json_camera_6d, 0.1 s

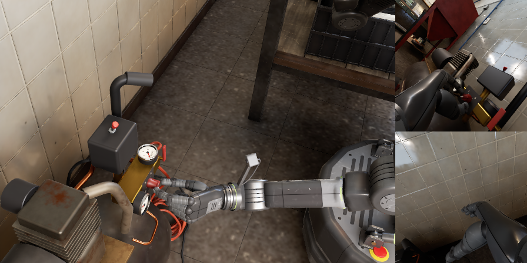R 134 -377 993, -72 69 5, -61 -67 43, 96, tips 15 -12 123, 21 106 124, 4 106 125, -13 107 122, -28 104 102. L -79 123 967, -93 -29 21, 32 -42 85, 13, tips 13 -27 124, 15 -65 125, 7 -45 63, -10 -43 56, -22 -41 51. Camera 1211, 5 -70 -72
{"right": {"position": [0.134, -0.377, 0.993], "rotation": [-0.337, -0.281, -0.899, -0.605, -0.667, 0.435], "gripper": 0.096, "thumb": [0.015, -0.012, 0.123], "index": [0.021, 0.106, 0.124], "middle": [0.004, 0.106, 0.125], "ring": [-0.013, 0.107, 0.122], "little": [-0.028, 0.104, 0.102]}, "left": {"position": [-0.079, 0.123, 0.967], "rotation": [0.161, -0.862, -0.481, 0.318, -0.416, 0.852], "gripper": 0.013, "thumb": [0.013, -0.027, 0.124], "index": [0.015, -0.065, 0.125], "middle": [0.007, -0.045, 0.063], "ring": [-0.010, -0.043, 0.056], "little": [-0.022, -0.041, 0.051]}}

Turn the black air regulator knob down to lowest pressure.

{"right": {"position": [0.134, -0.377, 0.993], "rotation": [-0.337, -0.280, -0.899, -0.605, -0.667, 0.435], "gripper": 0.096, "thumb": [0.015, -0.012, 0.123], "index": [0.021, 0.106, 0.124], "middle": [0.004, 0.106, 0.125], "ring": [-0.013, 0.107, 0.122], "little": [-0.028, 0.104, 0.102]}, "left": {"position": [-0.051, 0.130, 0.958], "rotation": [0.163, -0.862, -0.481, 0.318, -0.416, 0.852], "gripper": 0.033, "thumb": [0.014, -0.013, 0.124], "index": [0.015, -0.081, 0.125], "middle": [0.007, -0.044, 0.070], "ring": [-0.010, -0.041, 0.061], "little": [-0.021, -0.040, 0.055]}}
